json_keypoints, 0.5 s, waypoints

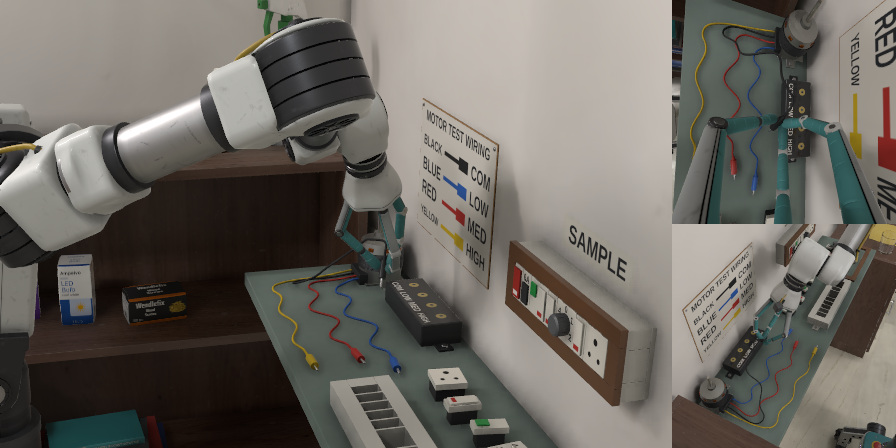R 592 -16 108, 34 32 -89, 83 -54 13, 5, tips 0 -18 198, 2 2 197, -6 1 200. Camera -2 -1329 673, 34 88 -33, 93 -35 2
{"arm": {"points": [551.9, -53.9, 214.0, 582.1, -9.0, 106.2, 602.8, -22.2, 109.3], "thumb": [0.0, -18.0, 198.0], "index": [1.7, 1.8, 197.4], "middle": [-5.7, 1.0, 199.5]}}

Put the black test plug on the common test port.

{"arm": {"points": [583.6, -32.4, 178.0, 647.9, 46.5, 111.9, 672.1, 20.4, 114.0], "thumb": [0.0, -1.0, 192.0], "index": [-17.3, -10.2, 187.4], "middle": [19.3, -11.0, 186.5]}}
